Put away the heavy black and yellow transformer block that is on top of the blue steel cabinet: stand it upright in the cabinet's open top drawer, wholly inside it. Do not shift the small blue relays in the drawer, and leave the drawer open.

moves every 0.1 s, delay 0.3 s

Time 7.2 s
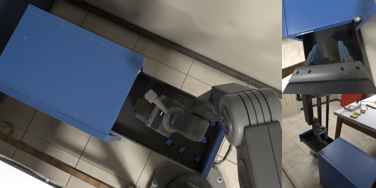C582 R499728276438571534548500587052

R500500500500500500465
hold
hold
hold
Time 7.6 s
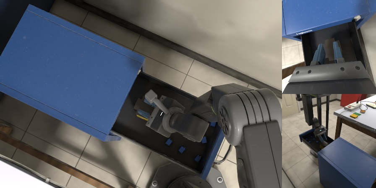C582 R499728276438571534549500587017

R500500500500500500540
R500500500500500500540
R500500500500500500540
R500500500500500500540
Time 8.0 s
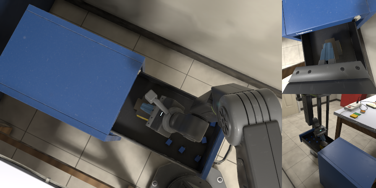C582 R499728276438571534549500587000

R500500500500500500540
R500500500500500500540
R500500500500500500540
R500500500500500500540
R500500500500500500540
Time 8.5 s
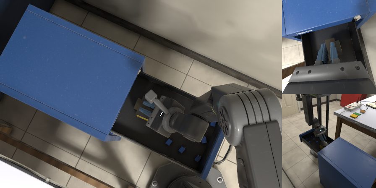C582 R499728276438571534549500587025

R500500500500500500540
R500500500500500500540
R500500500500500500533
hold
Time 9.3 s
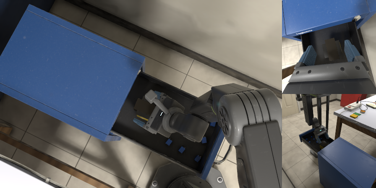C582 R499728276438571534549500587094

R500509501499498499500
R500517503499495497500
R499524503499493496500
R499526503498493495500
R498524502
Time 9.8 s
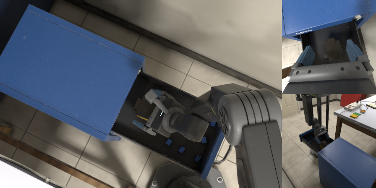C582 R499732276439572531546500589094

R498519502
R499515501500500500500
R499510501
hold
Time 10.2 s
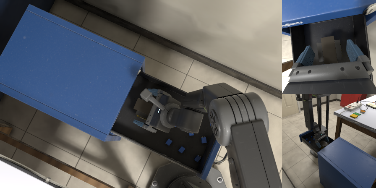C582 R498741277440576526540500592094

R500501500
hold
hold
R500500500500500500460
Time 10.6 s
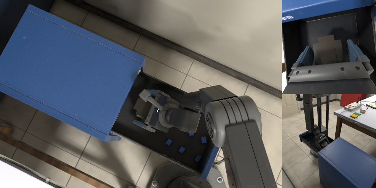C582 R498744277440575526540500592094

R500500500500500500460
R500500500500500500460
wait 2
R500500500500500500460
R500500500500500500460
R500500500500500500460
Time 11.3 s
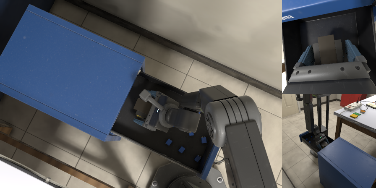C582 R498744277440575526540500592072

R500500500500500500490
R500500500500500500490
R500497500500500500490
R500492500
R500487501
R500484502
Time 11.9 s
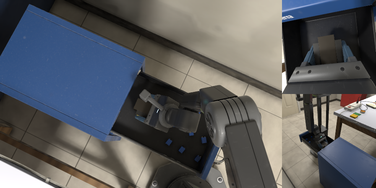C582 R498744277440576526540500592062

R501485500
R501490500
R500495500
hold
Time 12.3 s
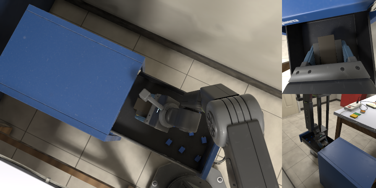C582 R498739277440576526540500592062

hold
R502503496500501500500
R504508493500503500500
R503511493
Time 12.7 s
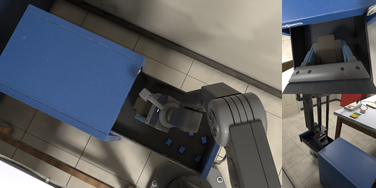C582 R498739277440576526540500592062

R502509498500502501500
R501506500
R501503500
hold
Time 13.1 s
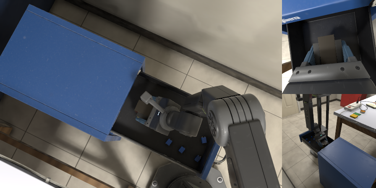C582 R498743275441575528543500590062

R500500499500500500500
hold
hold
R500503500500500500513
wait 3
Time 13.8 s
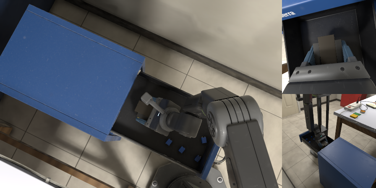C582 R498744275441575528543500590062

R500499500
R500492500
R500483500
R501474499
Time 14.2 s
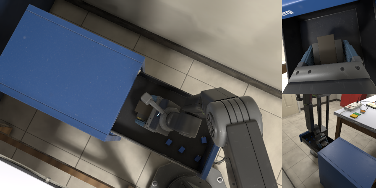C582 R498745275441575528543500590075

R501466499500500500519
R502459499499500499500
R503456498498500497500
R505458498498500496500
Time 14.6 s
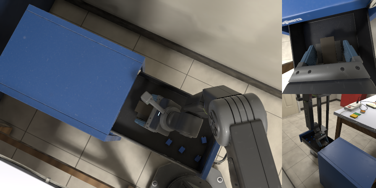C582 R499736275441575529543500590075

R505463498498500497500
R504471498498500498500
R503479498499499498500
R501489499
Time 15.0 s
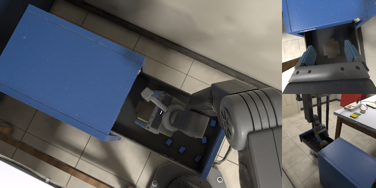C582 R500719274444578527544500590092

hold
R500500500
hold
hold
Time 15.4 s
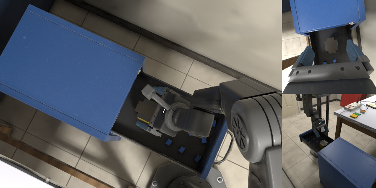C582 R501711274446580526543500590094

hold
hold
hold
hold
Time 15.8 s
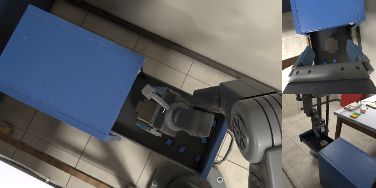C582 R501711274446580526543500590094

hold
hold
hold
hold
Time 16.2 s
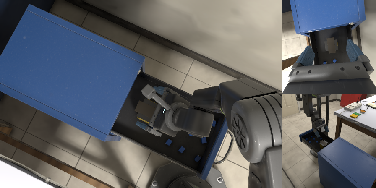C582 R501711274446580526543500590094

done
